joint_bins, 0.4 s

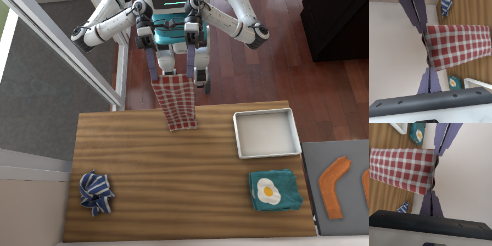R joints 87 33 -65 130 31 -97 -18, 541 -85 1230, 94 12 -33, 33 4 94, 3. L joints 79 22 -58 126 23 -104 -25, 540 51 1231, 94 -12 -33, -33 4 -94, 3. Torso joints 396. Base. Camera 943 62 1899, -30 -6 -95, 4 100 -7

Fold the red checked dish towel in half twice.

140 123 139 124 145 118 124 8 140 122 140 124 142 117 124 8 128 128 128 128
